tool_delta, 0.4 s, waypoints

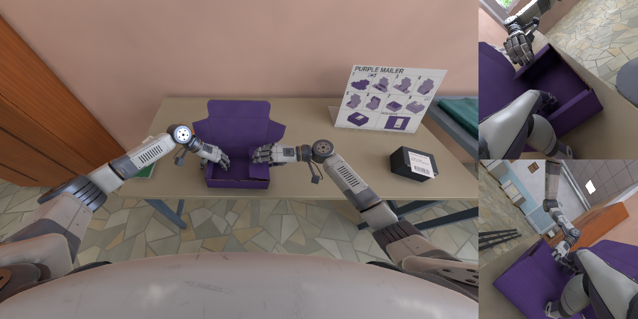R 99 546 376, -59 78 23, -81 -57 -13, 71, tips 15 5 125, 21 92 125, 4 89 125, -13 88 121, -28 89 109. L -113 604 389, -2 100 1, -100 -2 4, 92, tips 15 6 124, 21 -100 125, 4 -100 125, -13 -101 121, -28 -99 105. Base. Head 0 54. Camera 1402, 0 81 59, 100 0 0

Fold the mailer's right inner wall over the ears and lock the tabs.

R498491512519502502488t500507500i500494501m500497500r500496500l500498500 L500500510497501500504t501500500i500500500m499492501l500499499 B500500499 E499500
